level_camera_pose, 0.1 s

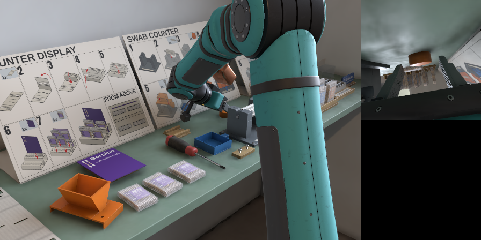R 140 473 1223, 58 59 56, -70 1 72, 64. Camera 500, 0 39 92, 100 0 0
R535618556558559556430501572064

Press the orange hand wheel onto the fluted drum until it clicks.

R536621557558559556430500572064
